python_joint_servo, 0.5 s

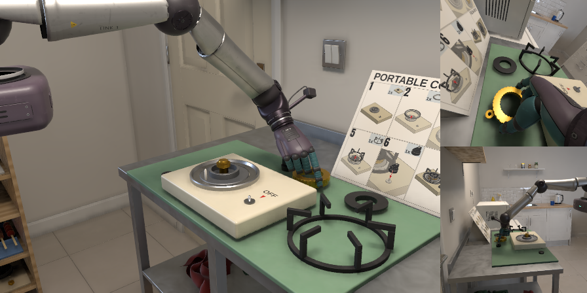R joints 4 91 23 41 105 -67 -28, 720 -78 899, 30 -9 -95, -28 -96 0, 60, tips 15 -4 124, 15 97 125, 7 44 64, -10 41 57, -21 41 52. Torso joints 904. Base. Camera 81 -839 1337, 43 84 -34, 88 -47 -5
arm.servo_j([0.064, 1.595, 0.410, 0.719, 1.838, -1.173, -0.492])
arm.gripper.move(0.060)
arm.move_thumb(0.015, -0.004, 0.124)
arm.move_index(0.015, 0.097, 0.125)
arm.move_middle(0.007, 0.044, 0.064)
arm.move_ring(-0.010, 0.041, 0.057)
arm.move_little(-0.021, 0.041, 0.052)
torso.move(0.904)
base.move(0.000, 0.000, 0.000)

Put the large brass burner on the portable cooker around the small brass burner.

arm.servo_j([0.133, 1.337, 0.363, 1.173, 1.661, -0.950, -0.453])
arm.gripper.move(0.045)
arm.move_thumb(0.016, 0.017, 0.126)
arm.move_index(0.016, 0.077, 0.127)
arm.move_middle(0.007, 0.045, 0.063)
arm.move_ring(-0.011, 0.042, 0.057)
arm.move_little(-0.021, 0.041, 0.051)
